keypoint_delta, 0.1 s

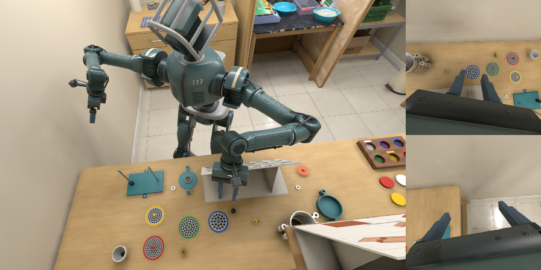R -561 665 608, -50 86 -12, -24 0 97, 110. L 47 667 197, -8 87 -48, -98 1 18, 36. Base. Camera 983, -5 83 56, 100 6 0

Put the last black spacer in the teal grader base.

R500500500 L500500500 B500501502
